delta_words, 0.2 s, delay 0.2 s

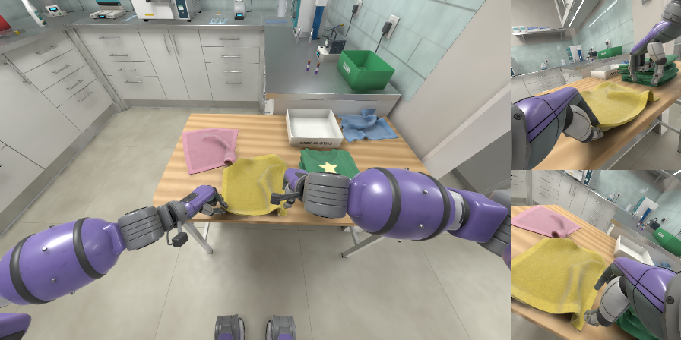R 91 448 256, -11 99 1, 4 0 100, 27, tips 15 17 124, 15 76 126, 6 44 74, -10 40 66. L -98 484 235, 47 88 11, -29 27 -92, 0, tips 14 -39 125, 17 -53 126, 6 -45 63, -10 -43 56. Base. Head 0 52. Camera 1308, 0 78 62, 100 0 0

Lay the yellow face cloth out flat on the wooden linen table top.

R right 3 down 33 near 4 cw 6 tipright 2 close 1t500500500i500500500m500500499r500500500 L right 0 open 1t503475490i504523490m500500500r500500500 B500500500
